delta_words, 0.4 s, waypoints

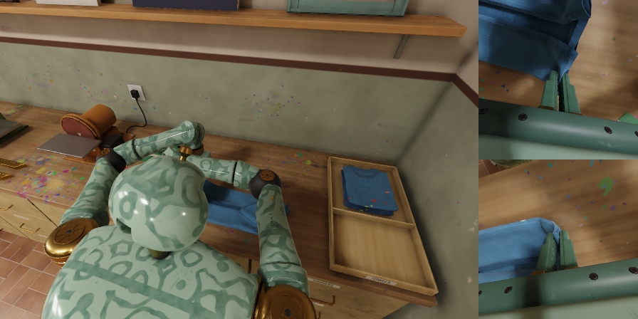R -212 676 497, -2 100 1, -96 -2 28, 7. L -172 671 618, 0 99 -10, -95 3 30, 5. Base. Camera 738, -1 68 73, 100 1 0

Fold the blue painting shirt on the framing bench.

R right 21 up 31 near 6 tipleft 2 open 1 L right 20 up 32 near 7 tipaway 1 tipleft 2 close 2 B500500500
